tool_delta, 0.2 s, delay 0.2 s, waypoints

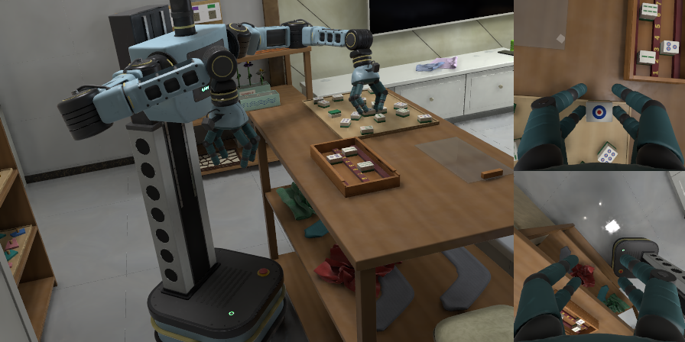R -105 459 1072, 0 100 0, -89 0 45, 56, tips 19 -36 131, 19 36 131, -19 36 131, -19 -36 131. L 303 540 1549, 7 91 -41, -96 -5 -27, 33, tips 19 24 131, 19 -25 131, -19 -27 132, -19 27 131. Base. Camera 648, -5 42 91, 99 11 0

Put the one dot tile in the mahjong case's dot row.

R500500500500499500499t500500500i500499500m500499500r500501500 L553637538496500500501t500501500i500500499m500505499r500496500 B500500500
